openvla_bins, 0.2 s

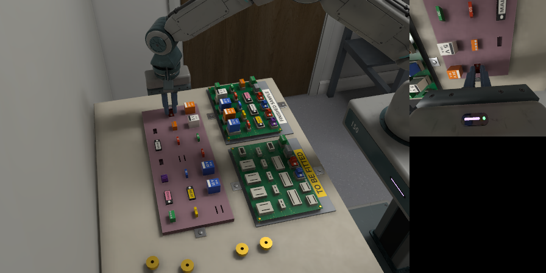R -93 -76 1074, 1 70 71, -98 16 -14, 11. Base. Camera 730, 0 -70 -71

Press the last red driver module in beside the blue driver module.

131 119 116 128 128 128 0 128 128 128
